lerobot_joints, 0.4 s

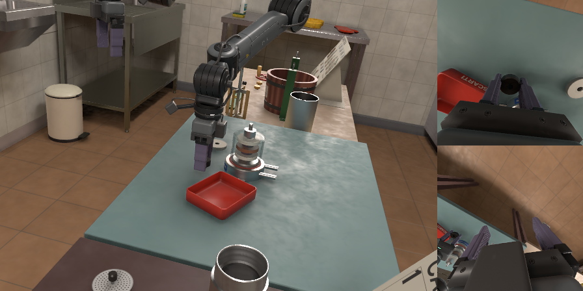R joints -8 8 -14 116 18 -107 27, 370 -212 240, 0 0 -100, -50 -87 0, 94. L joints 7 -8 -10 64 22 -71 94, 433 138 34, 0 0 -100, -97 -23 0, 38. Torso joints 711. Camera 1213 515 492, -83 -36 -43, -45 89 12
{"right_j1.pos": -7.7, "right_j2.pos": 7.5, "right_j3.pos": -13.7, "right_j4.pos": 115.7, "right_j5.pos": 17.8, "right_j6.pos": -107.2, "right_j7.pos": 27.5, "right_grip.pos": 100, "left_j1.pos": 6.7, "left_j2.pos": -8.4, "left_j3.pos": -10.3, "left_j4.pos": 63.7, "left_j5.pos": 21.8, "left_j6.pos": -70.7, "left_j7.pos": 93.9, "left_grip.pos": 41, "t1.pos": 711.1}

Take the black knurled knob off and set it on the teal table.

{"right_j1.pos": -7.7, "right_j2.pos": 7.5, "right_j3.pos": -13.7, "right_j4.pos": 115.7, "right_j5.pos": 17.8, "right_j6.pos": -107.2, "right_j7.pos": 27.4, "right_grip.pos": 100, "left_j1.pos": 8.4, "left_j2.pos": -8.9, "left_j3.pos": -8.8, "left_j4.pos": 58.3, "left_j5.pos": 19.0, "left_j6.pos": -66.8, "left_j7.pos": 93.1, "left_grip.pos": 58, "t1.pos": 710.7}
